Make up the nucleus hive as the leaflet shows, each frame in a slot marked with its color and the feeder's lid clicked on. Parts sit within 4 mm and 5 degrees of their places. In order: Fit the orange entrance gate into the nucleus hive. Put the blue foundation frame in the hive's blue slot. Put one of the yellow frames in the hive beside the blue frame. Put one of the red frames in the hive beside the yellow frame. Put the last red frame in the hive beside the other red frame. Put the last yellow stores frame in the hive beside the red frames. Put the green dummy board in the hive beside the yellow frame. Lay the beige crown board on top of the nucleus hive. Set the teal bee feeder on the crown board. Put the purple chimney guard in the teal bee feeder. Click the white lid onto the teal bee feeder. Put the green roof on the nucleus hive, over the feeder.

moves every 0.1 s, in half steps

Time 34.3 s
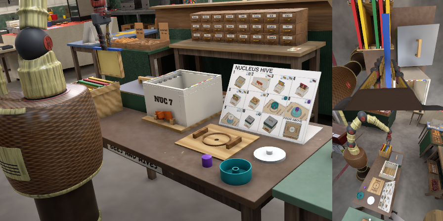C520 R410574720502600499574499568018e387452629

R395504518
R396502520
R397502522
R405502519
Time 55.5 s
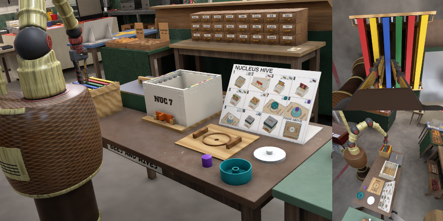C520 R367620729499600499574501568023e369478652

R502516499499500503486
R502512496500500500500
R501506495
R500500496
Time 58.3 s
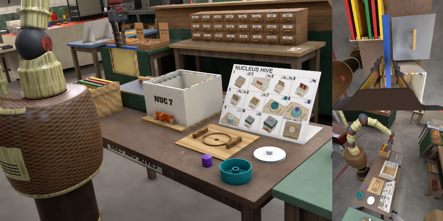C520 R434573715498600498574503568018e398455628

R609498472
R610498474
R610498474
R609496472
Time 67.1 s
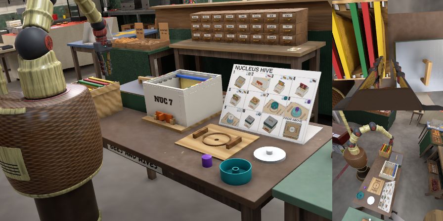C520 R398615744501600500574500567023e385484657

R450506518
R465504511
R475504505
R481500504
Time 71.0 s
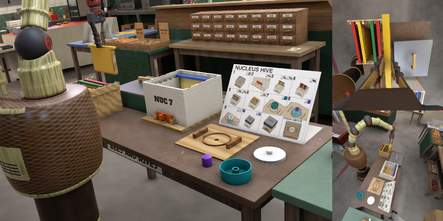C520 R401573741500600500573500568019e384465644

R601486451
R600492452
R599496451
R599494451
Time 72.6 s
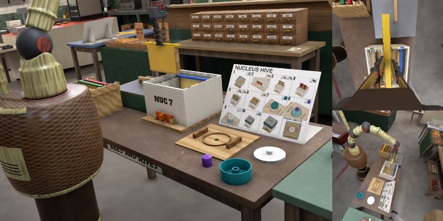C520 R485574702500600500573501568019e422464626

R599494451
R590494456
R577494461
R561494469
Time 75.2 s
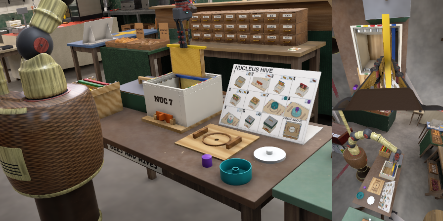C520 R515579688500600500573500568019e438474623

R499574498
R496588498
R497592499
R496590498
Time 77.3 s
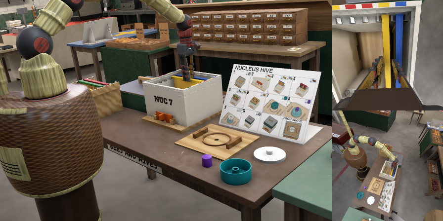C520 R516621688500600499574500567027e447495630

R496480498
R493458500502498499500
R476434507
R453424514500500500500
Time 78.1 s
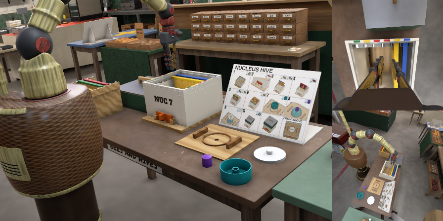C520 R493605697501600500573499568024e433479630

R395492539
R395492539
R394494537
R394498537
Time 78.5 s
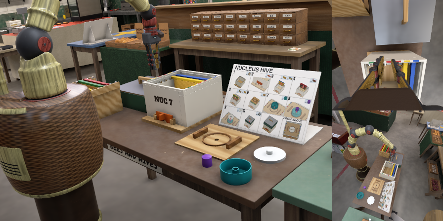C520 R470605706501600500573500568024e421474634

R395500539
R395500539
R397502538
R397504538
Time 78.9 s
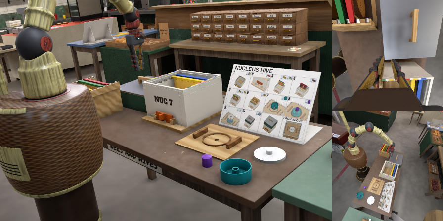C520 R447606715501600500573500568024e410472638

R397506538
R397508538
R399510537
R399512537
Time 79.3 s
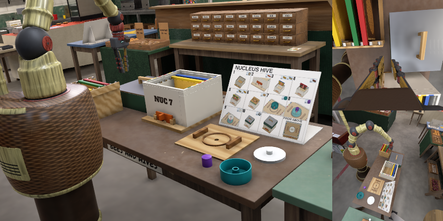C520 R425608724501600500573500568024e399473644

R399512537
R399514537
R400516539
R400518536
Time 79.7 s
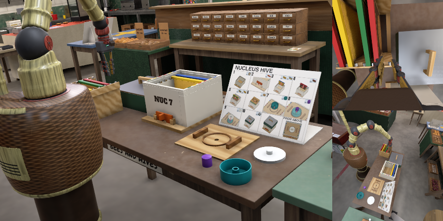C520 R403613733501600499573500568024e388476649

R407518535
R418514530
R434512523
R449508516
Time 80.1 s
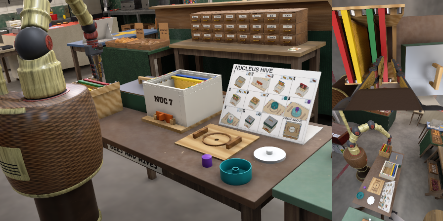C520 R386616739501600499573500568024e379481655

R463504513
R475500508
R483500503
R489500502
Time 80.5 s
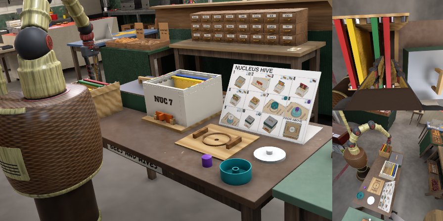C520 R381618741500600500573500568024e376483656

hold
R499496498
hold
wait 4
R503496498
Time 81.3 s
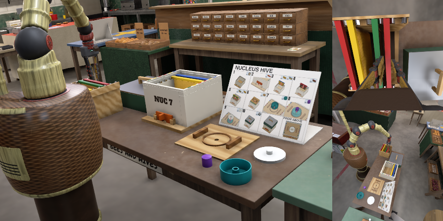C520 R380618742500600500573500568024e376484656

R505496497
hold
hold
hold
R500508496
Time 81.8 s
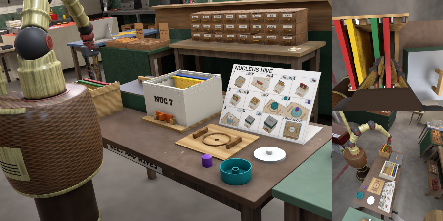C520 R381618742500600500573500568024e376484656

R501518497502500499500
R502522496
R501516497500500500485
R500512496
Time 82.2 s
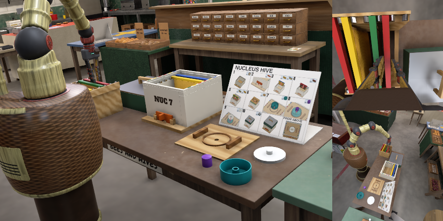C520 R381622742500600500573500568024e376486658

R501506497
R501502497
hold
hold
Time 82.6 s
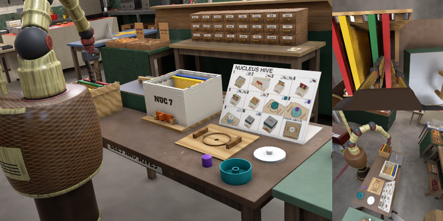C520 R381624742500600500573500568020e376487658

hold
hold
hold
R501478497
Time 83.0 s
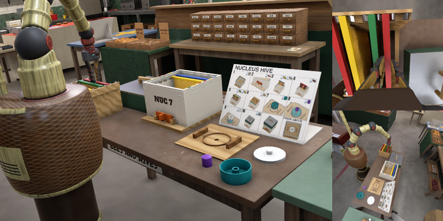C520 R381624742500600500573500568019e376487658

R501458497
R501432497502500499500
R501416495
R500398496
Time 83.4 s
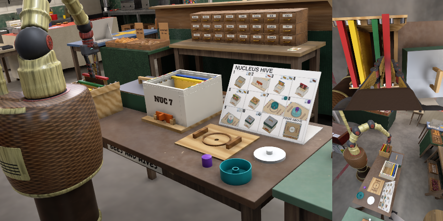C520 R381612741501600501573499568019e376480654

R501390497
R499386498
R502384496
R512386493
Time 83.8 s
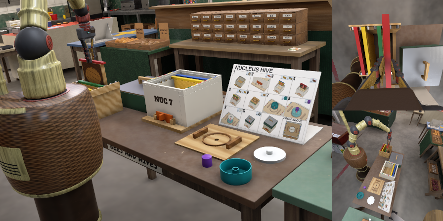C520 R381589741501600501573499568019e376469647

R526396485
R554422470
R582452458
R600476452
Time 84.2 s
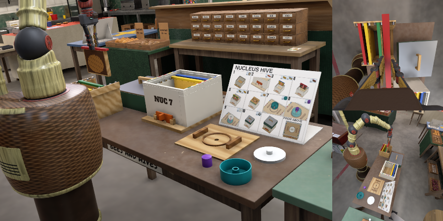C520 R389574737501600501573499568019e380460638

R601488451
R599496451
R599498451
R599496451
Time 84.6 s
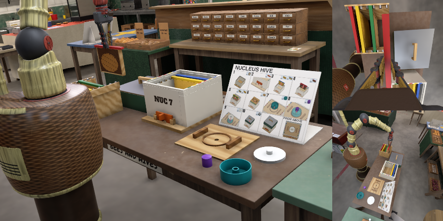C520 R411572728500600501573499568019e389457632

R600496450
R600498450
R600498450
R599496451
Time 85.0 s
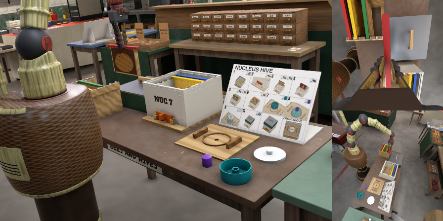C520 R435573716500600501573499568019e398456627

R599496451
R599498451
R601498451
R601496451
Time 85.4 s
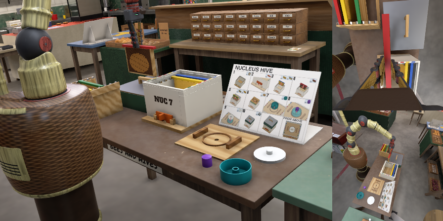C520 R457573706500600500573499568019e407456624

R599496451
R599498451
R600496452
R601496451
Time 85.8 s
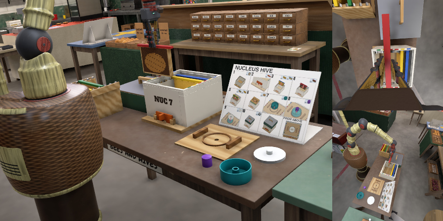C520 R479574696500600500573500568019e417459621

R599496451
R590498456
R579496460
R562496468
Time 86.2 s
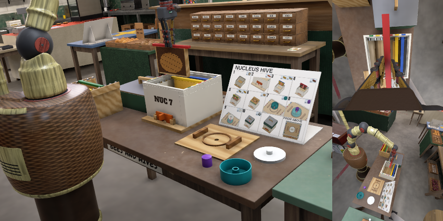C520 R499574686500600500573500568019e427463618

R547494477
R532494483
R522496487
R514496492
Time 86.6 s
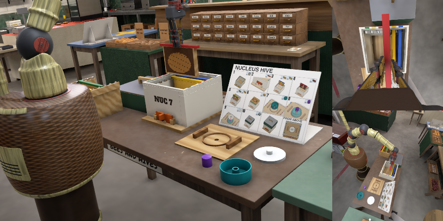C520 R507574682501600500573499568019e432465617

R509494495
R502494496
hold
hold
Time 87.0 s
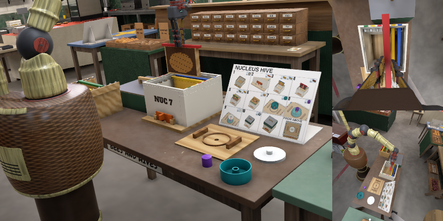C520 R509574682501600500573499568019e432466617

hold
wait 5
R493496500
hold
hold
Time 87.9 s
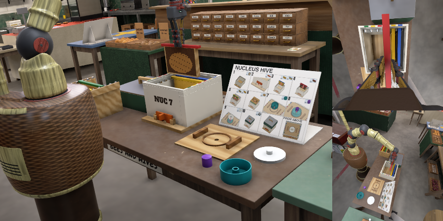C520 R508575682501600500573499568019e432465617

hold
R497510499
R495530499498500501500
R495558499
R498576501
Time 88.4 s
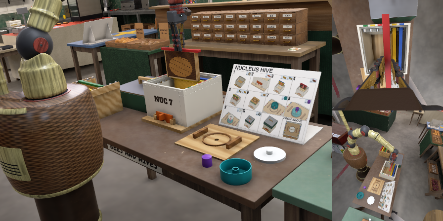C520 R508582682500600499573500568019e434469619

R497590499
R499594498
R498592497
R496582498
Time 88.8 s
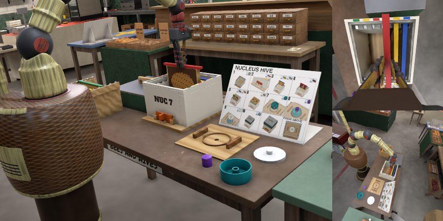C520 R508603682500600499573500568019e439478623

R496566498
R497552499
R498538501
R497530499
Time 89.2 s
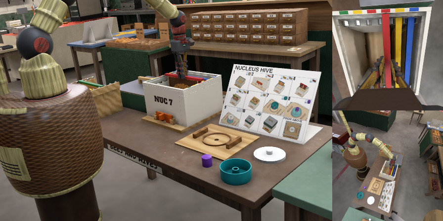C520 R508616682500600499573500568019e442485626

R497522499
R496518498
R495516499
R496508500
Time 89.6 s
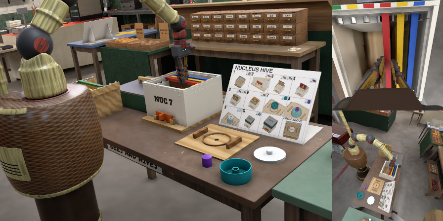C520 R508621682500600499574500568019e443488627

hold
hold
hold
R496500500502500503510
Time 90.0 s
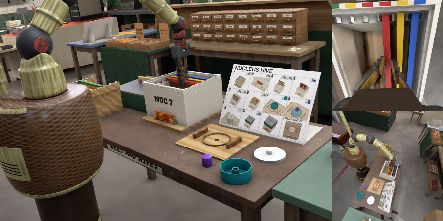C520 R508622682501600499574500568019e443488627

R496500500502500503505
R496500500503500501500
hold
hold
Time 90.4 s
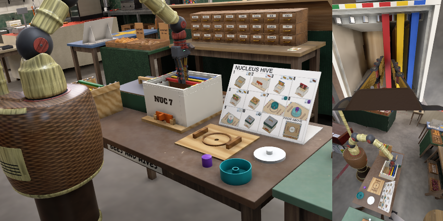C520 R508622682501600499574500568022e443489627

R497498499
R499484498
R498466497
R486444499
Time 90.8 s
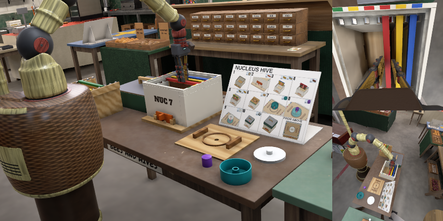C520 R508618682501600500574500568024e442487626

R464426505
R435428513
R409452519
R392476522
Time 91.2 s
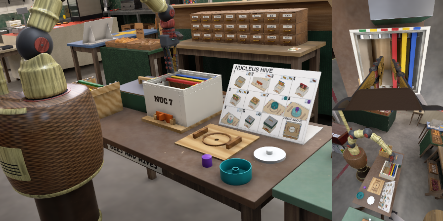C520 R493606685501600500574499568024e433475624

R389486524
R389490524
R389492521
R389494521
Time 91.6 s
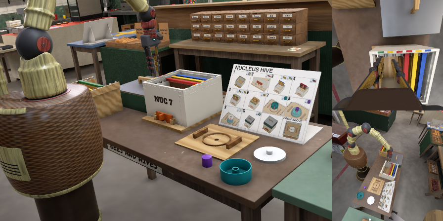C520 R469605690501600500574499568024e420468626

R389494521
R389496521
R389498521
R390498523
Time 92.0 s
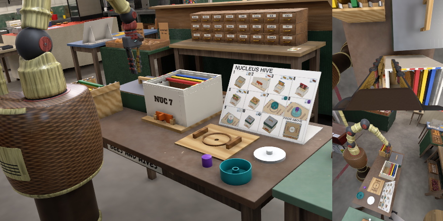C520 R445605696501600500574499568024e408463628

R390500523
R391504520
R392504522
R392506522
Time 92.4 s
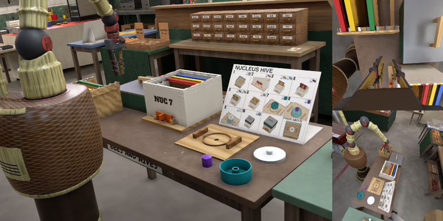C520 R421606701501600500574499568024e396462630

R391508520
R391510520
R392510522
R392514522
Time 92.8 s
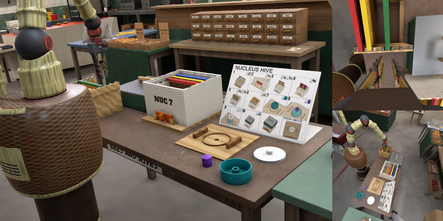C520 R398609707501600500574499568024e385462634

R394516521
R394516521
R392516522
R398516521
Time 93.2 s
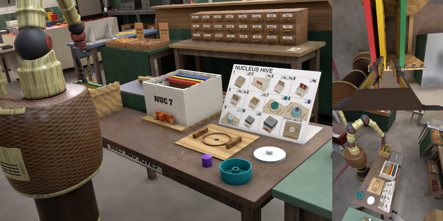C520 R377613711501600500574499568024e374466639

R406516518
R421512516
R437508512
R454504509
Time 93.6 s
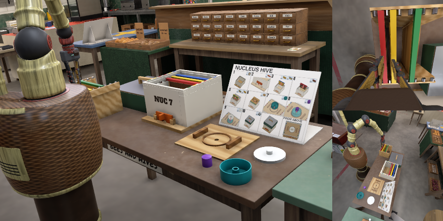C520 R358616715501600499574500568024e365469642

R467504503
R477500504
R485498502
R491498501
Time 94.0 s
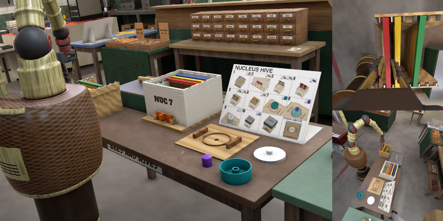C520 R353617717501600500574500568024e362471643

R496498498
hold
hold
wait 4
R504496495
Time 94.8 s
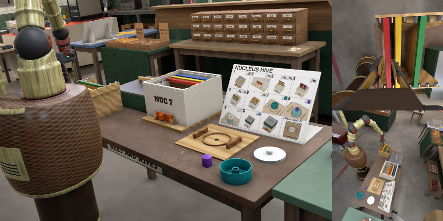C520 R353617717500600500574500568024e362471643

hold
hold
hold
R502508499
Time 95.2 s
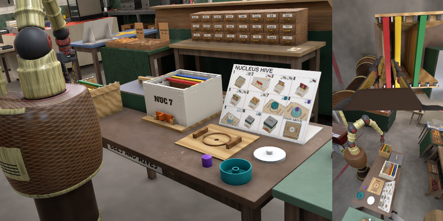C520 R354617716500600500574500568024e362471643

R500520500
R501524497
R501518497502500499485
R501510497
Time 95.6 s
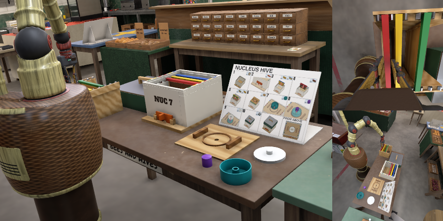C520 R354623717501600500574499568024e362474645

R501506497
R501502497
hold
hold
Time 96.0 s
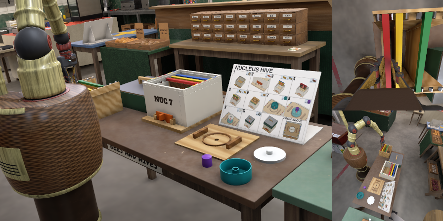C520 R354623717501600500574499568019e362475646

R501482497
R501462497
R501434497
R501416495
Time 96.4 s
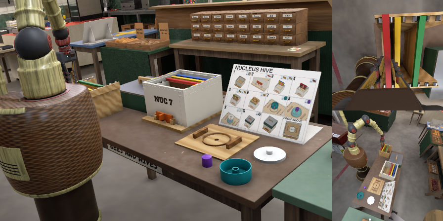C520 R354615717501600500574499568019e362470643

R501398497
R499388498
R499384498
R503384498
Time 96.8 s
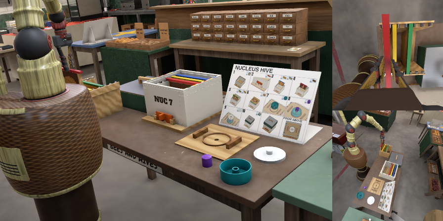C520 R354592716501600500574499568019e363459633

R513386495
R529394490
R559422481
R590450475
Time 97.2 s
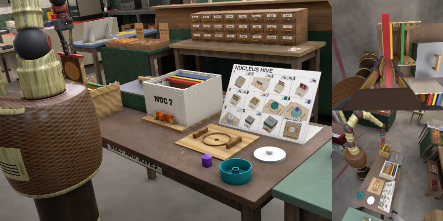C520 R362574714501600500574499568019e367450623

R605476470
R607488469
R606496467
R605496470
